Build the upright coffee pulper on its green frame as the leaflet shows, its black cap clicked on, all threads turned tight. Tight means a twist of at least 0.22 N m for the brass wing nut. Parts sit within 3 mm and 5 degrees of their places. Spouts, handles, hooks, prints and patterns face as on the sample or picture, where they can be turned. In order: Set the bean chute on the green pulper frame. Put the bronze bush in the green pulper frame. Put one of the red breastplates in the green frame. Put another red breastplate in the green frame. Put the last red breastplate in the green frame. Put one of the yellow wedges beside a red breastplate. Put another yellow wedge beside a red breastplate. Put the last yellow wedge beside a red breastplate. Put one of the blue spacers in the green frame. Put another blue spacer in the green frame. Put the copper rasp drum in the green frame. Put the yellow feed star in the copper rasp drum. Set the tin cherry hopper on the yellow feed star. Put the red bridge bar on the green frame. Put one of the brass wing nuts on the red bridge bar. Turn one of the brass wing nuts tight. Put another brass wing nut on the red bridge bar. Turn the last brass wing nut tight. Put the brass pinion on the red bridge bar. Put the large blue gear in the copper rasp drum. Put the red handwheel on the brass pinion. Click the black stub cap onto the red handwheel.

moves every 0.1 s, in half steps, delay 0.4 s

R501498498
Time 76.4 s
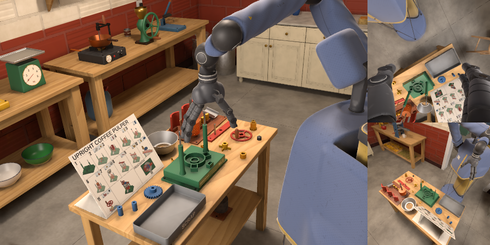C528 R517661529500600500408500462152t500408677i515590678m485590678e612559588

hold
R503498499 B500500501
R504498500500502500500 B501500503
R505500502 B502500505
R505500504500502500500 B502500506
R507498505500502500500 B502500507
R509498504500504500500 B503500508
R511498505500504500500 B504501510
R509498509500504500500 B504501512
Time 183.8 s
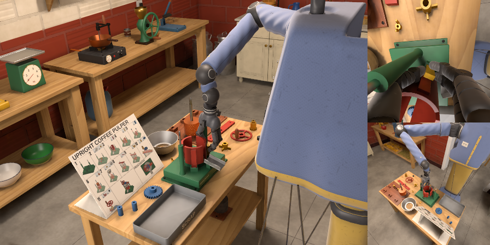C528 R518740632493600504576508435012t500481676i515511676m485521679e586606702

hold
hold
Ri500502500
hold
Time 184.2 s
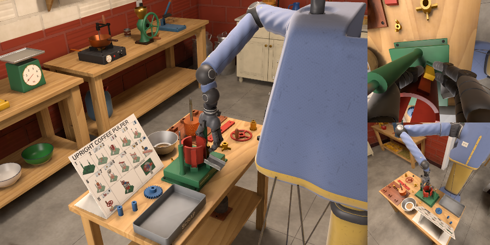C528 R518740632493600504576508435025t500475677i515520677m485526678e586606702

R502494496
R502476495
R505454493
R509428491
R512408488
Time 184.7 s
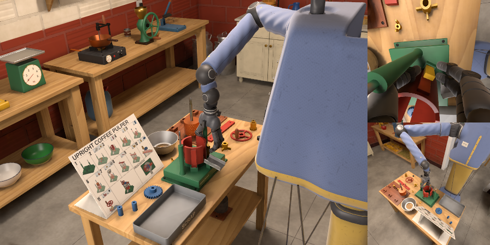C528 R518740632493600504576508435036t500470677i515528678m485529678e586606702

R515398487500508500500
R515402487499518497500e514434502
R510418487498536495500e501440498
R503436488498554495500e488456493
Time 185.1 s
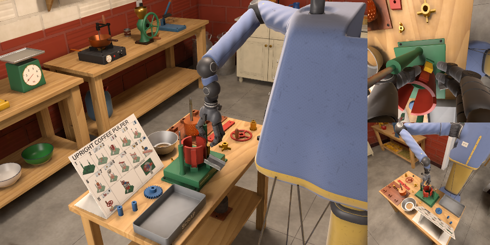C528 R520729631493600504576508435036t500470677i515528678m485529678e588601703

R502450490498564495500e488470493
R501452492500566496500
R501456492501566494500
R501458492502566495500e482470492
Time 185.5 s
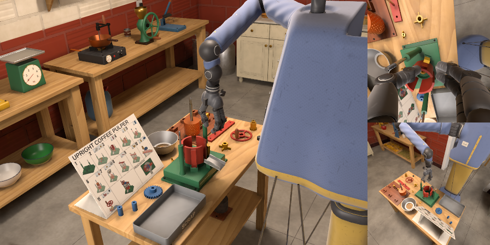C528 R522711629494600504562506422036t500470677i515528678m485529678e590589703

R495458491502564496500e477436483
R492460492502564495500e471410476
R485466495504566495500e466424474
R477478497506566496500e470466484
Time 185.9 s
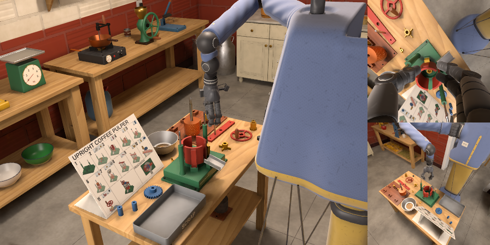C528 R523702628500600505519505402036t500470677i515528678m485529678e587583702

R475502498505564498500e469502491
R478522499505564498500e466516492
R482536501506564496500
R486540498508564497500
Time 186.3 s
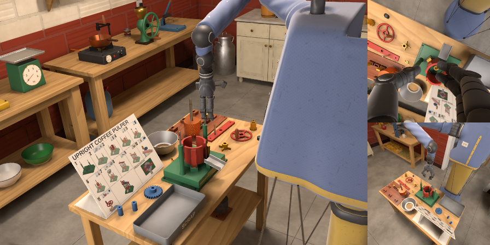C528 R520695627505600506473508404036t500470677i515528678m485529678e580567697

R488546497510564498500
R493554497509560500500e466540492
R493574497506538501500
R495590498
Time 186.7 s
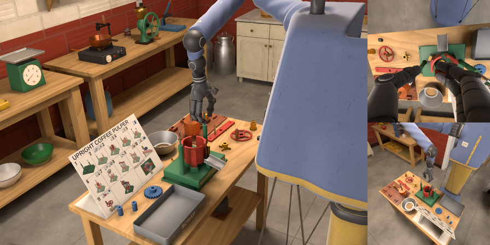C528 R516700627511599507433512427036t500470677i515528678m485529678e571569695

R496592498
R498578499e484556497
R501558498e488536497
R500538496e496526500
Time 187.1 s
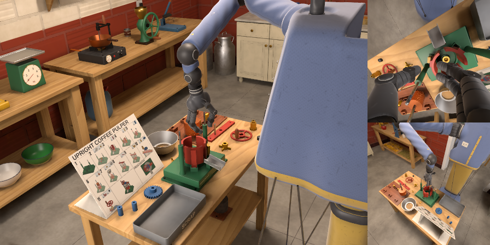C528 R514714627515599508412517456036t500470677i515528678m485529678e563577693

R500520496
R502510496
hold
hold
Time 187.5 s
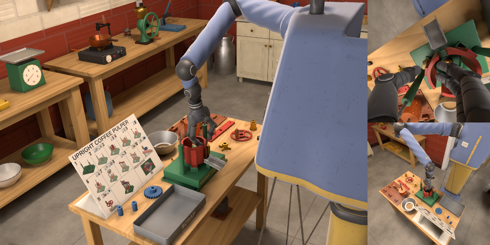C528 R513730628515599508412517455036t500470677i515528678m485529678e558588692

hold
R497504497
R493510497501500498500
R493514497
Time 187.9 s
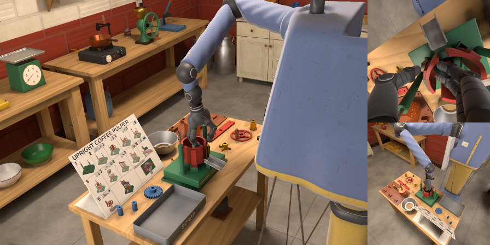C528 R513732627514599508412516455036t500470677i515528678m485529678e558591692

R493514495501500498500
R495514496
R495514496
R496516498
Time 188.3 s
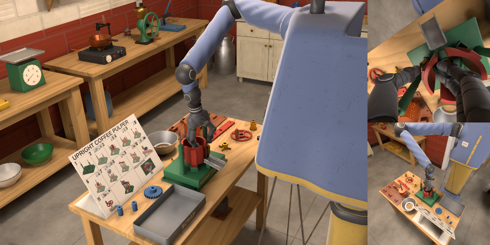C528 R512734627515599508412517455036t500470677i515528678m485529678e557592692

R496522498
R498528499
R498530499t500502501
R499530497t500503501
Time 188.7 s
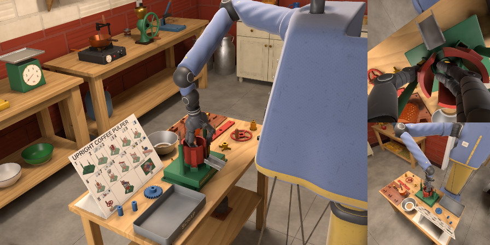C528 R511736627516598508412518455037t500469676i515528678m485529678e554594691

R500528496
R500526496t500504501
R498524495t500505501
hold
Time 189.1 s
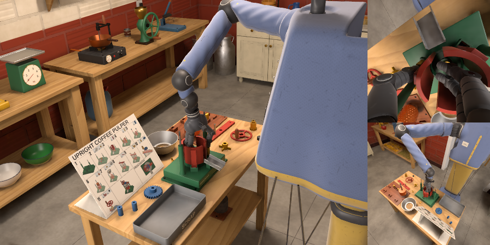C528 R510739627517598509413519455038t500468676i515528678m485529678e552596690

Rt500507501
hold
Rt500508500
R501522498t500509500
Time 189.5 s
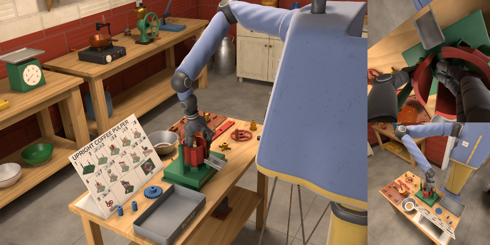C528 R510740627518598509413520456039t500467676i515528678m485529678e551597689

R503514499
R504504500t500510500
R506496501
R509486500t500509500
R512474499
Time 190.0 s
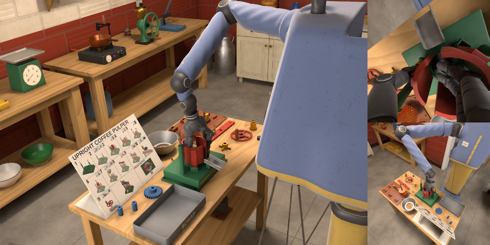C528 R510741627519598510413521456039t500467677i515528678m485529678e550597689

R512466497t500504499
R509472495
Rt500499499
Rt500495500
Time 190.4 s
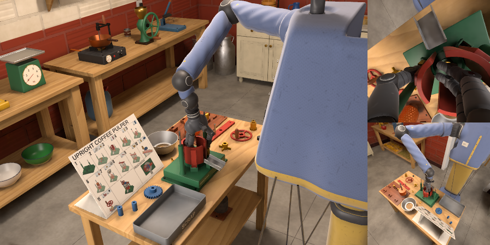C528 R511740628518598509413520456034t500472677i515528678m485529678e553597690

Rt500494500
Rt500495500
hold
hold
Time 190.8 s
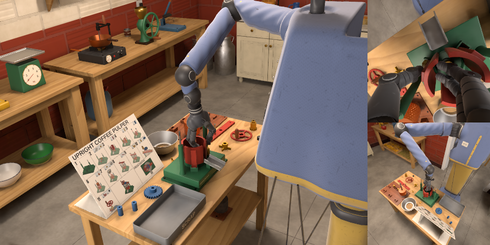C528 R513735628515598508412517455029t500477677i515528678m485529678e557594692

R501498498
hold
hold
hold
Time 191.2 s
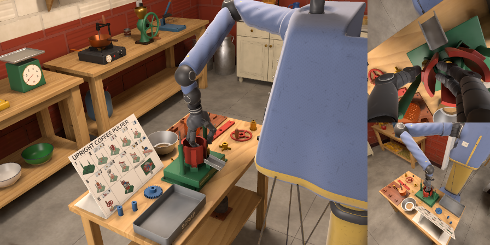C528 R513735628516598508412517455036t500470677i515528678m485529678e557594692

R497468497t500499500i500501500m500501500
R492434499
R479406502499498502500
R466400507
R460394515499498502500e523434502
R463394525497496501500e530430500
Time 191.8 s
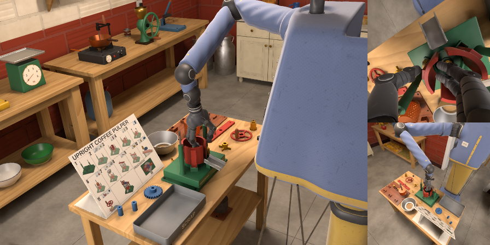C528 R512731628515599508412517455036t500470677i515529678m485529678e557593692

R474400543497496501500
R486406562499496502500e562444514
R511438579499496502500e574442515
R531470593499496502500e589460522
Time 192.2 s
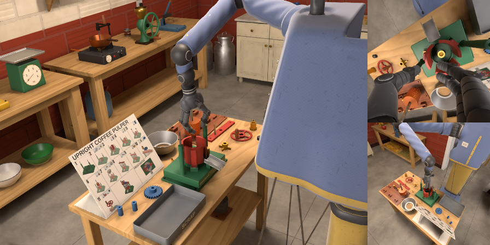C528 R505710631513599507413515454038t500469677i515529678m485529678e561580693

R547502597498498504500e605502533
R554522596498498504500e606530536
R555534594499496502500e598534530
R551538592499496502500e592536525
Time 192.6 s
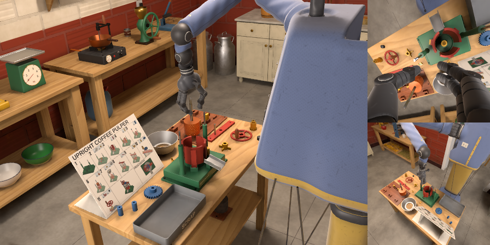C528 R505694645512599506414513451038t500469677i515529678m485530678e574567695

R544540594498496504500e591550523
R540540597500496504500e583554519
R533540600500496504500e569546513
R524540600500496504500e551536507
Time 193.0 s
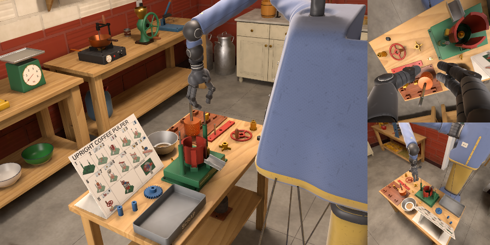C528 R516699666509599504415510448038t500469677i515529678m485530678e596569701

R516542603500496504500e535532505
R507542604500496504500e523526503
R498542604500496504500
R490542603500496504500
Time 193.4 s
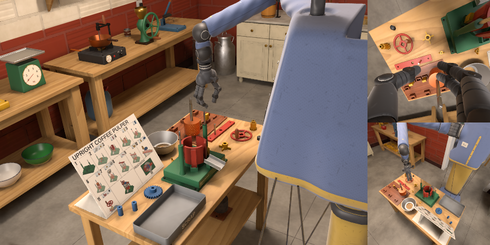C528 R523708687506600502416507446038t500469677i515529678m485530678e613578705

R485544603500496504500
R484546600501496503500e462520501
R482552595501496503500
R482554586502496505500
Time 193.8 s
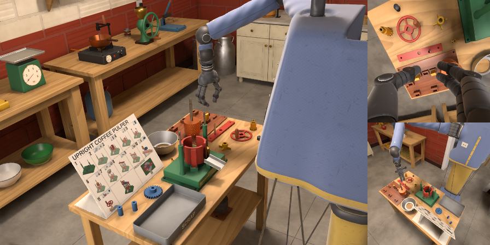C528 R524718709504600501418504443038t500469677i515529678m485530678e619583705

R487560569e467558501
R490558548501498503500e475566502
R493552525
R496536509
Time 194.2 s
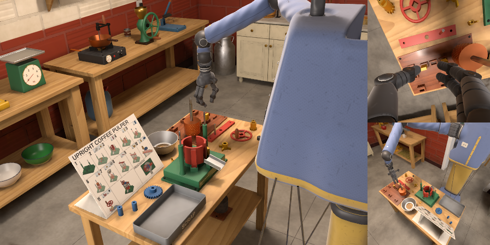C528 R521729730502600500420502441038t500469677i515529678m485530678e612588706

R499520497503500503500
R500508496
hold
hold
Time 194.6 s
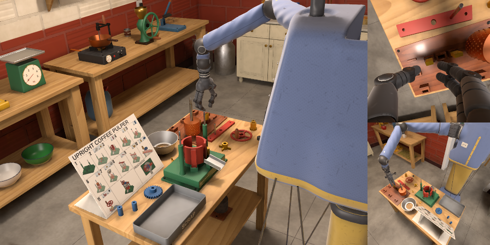C528 R520742740501600499420501440038t500469677i515529678m485530678e607598706

hold
hold
hold
hold
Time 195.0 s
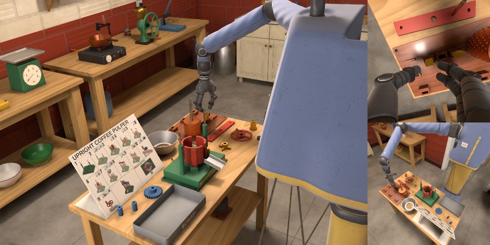C528 R520744740500600500420500440038t500469677i515529678m485530678e607600706

hold
R500508496
R499522497500502500500
R499532497
R499530497t500504500i500496500m500496500
R499524497500500500500t500512500i500489500m500488500
R502518496t500512500i500489500m500488500
R502510496t500511500i500489500m500488500
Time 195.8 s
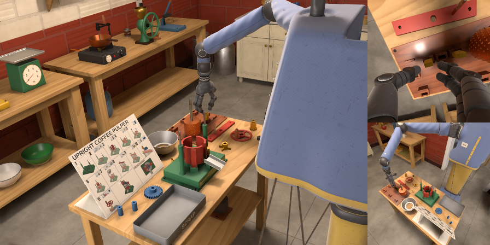C528 R519746740500600500420500440038t500469677i515529678m485530678e606601706

R501504498t500503499i500498499m500497499
Rt500504497i500497498m500498498
Rt500505497i500496498m500499498
hold
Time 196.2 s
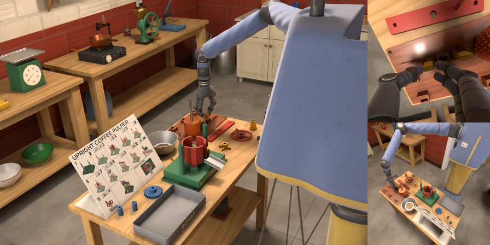C528 R519753740500600500420500441021t500478677i515521678m485521678e604605706

Rt500506499i500494499m500498500
hold
hold
R502494496t500505498
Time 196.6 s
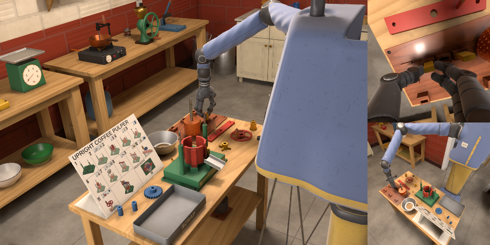C528 R519753740500600500420500441016t500480676i515520678m485516677e603605705

R500490496
R499482497t500506498i500493498m500499500
R501472498
R501470498
R502472496
R502482496
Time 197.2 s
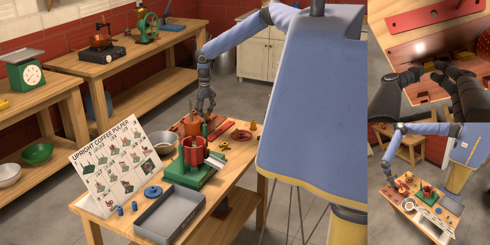C528 R519753740500600500420500440014t500481676i515521678m485514677e604605706

Ri500491497
R501496498
hold
R502494496
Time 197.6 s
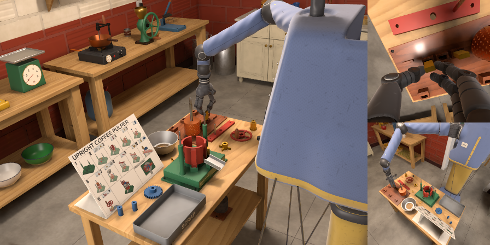C528 R519748740500600500420500440013t500482676i515521679m485513677e606603706

R502482495
R502466490
R501450474e510478502
R501440452e519474502
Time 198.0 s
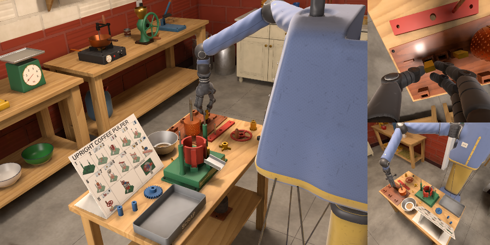C528 R519748740500600500420500440013t500482676i515521679m485513677e606603706

R503438425497500501500e530474502
R505444404e534484502
R506456393e528488501
R505462391e522490501
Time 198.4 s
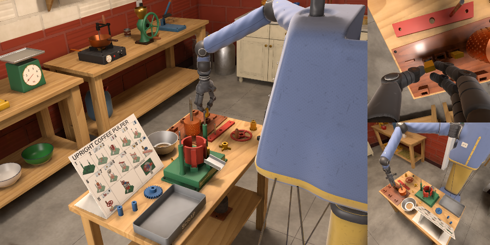C528 R519742738500600500420500441013t500482676i515521679m485513677e609600706

R502468387496502500500e511492500
R500470386e506494501
R490470389e489494500
R484472388497500501500e483498499
